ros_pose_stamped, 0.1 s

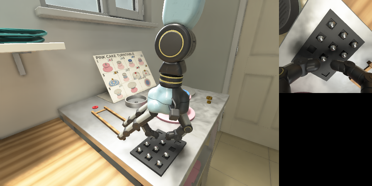R 530 207 35, 7 7 -99, 71 69 10, 19, tips 0 -22 158, 30 124 157, 0 20 160, -30 124 157. Base. Camera 311 463 315, 73 -58 -35, -63 -77 -4
pose: {position: {x: 0.5296, y: 0.2067, z: 0.0355}, orientation: {x: 0.388, y: 0.920, z: 0.046, w: 0.021}}
gripper: {position: 0.0187}
thumb: {thumb_x: 0.0000, thumb_y: -0.0224, thumb_z: 0.1578}
index: {index_x: 0.0303, index_y: 0.1244, index_z: 0.1572}
middle: {middle_x: 0.0000, middle_y: 0.0197, middle_z: 0.1605}
ring: {ring_x: -0.0303, ring_y: 0.1244, ring_z: 0.1572}
base: {forward: 0.0000, left: 0.0000, turn_left: 0.000}

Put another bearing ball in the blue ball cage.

pose: {position: {x: 0.5296, y: 0.2058, z: 0.0183}, orientation: {x: 0.388, y: 0.920, z: 0.049, w: 0.019}}
thumb: {thumb_x: 0.0000, thumb_y: -0.0229, thumb_z: 0.1578}
index: {index_x: 0.0303, index_y: 0.1243, index_z: 0.1573}
middle: {middle_x: 0.0000, middle_y: 0.0198, middle_z: 0.1604}
ring: {ring_x: -0.0303, ring_y: 0.1243, ring_z: 0.1573}
